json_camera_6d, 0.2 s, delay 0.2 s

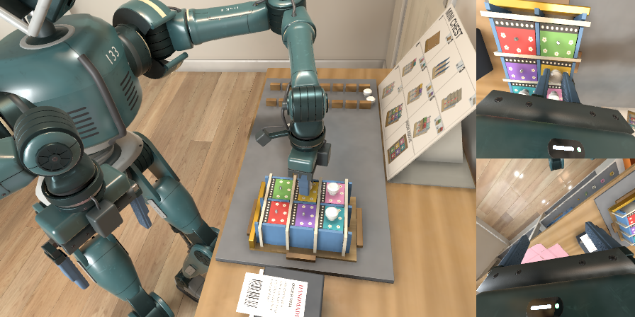R -183 132 551, 11 73 68, 60 -60 54, 110. L 146 55 802, 12 73 68, 35 -67 66, 23. Base. Camera 706, -11 -73 -68
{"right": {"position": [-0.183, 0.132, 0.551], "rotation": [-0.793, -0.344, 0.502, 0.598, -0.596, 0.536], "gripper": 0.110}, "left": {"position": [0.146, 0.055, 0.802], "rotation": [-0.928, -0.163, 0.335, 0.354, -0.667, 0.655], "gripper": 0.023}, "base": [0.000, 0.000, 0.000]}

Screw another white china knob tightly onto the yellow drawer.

{"right": {"position": [-0.183, 0.132, 0.551], "rotation": [-0.793, -0.345, 0.502, 0.598, -0.596, 0.536], "gripper": 0.110}, "left": {"position": [0.145, 0.055, 0.802], "rotation": [-0.274, -0.627, 0.729, 0.954, -0.274, 0.123], "gripper": 0.033}, "base": [0.000, 0.000, 0.000]}
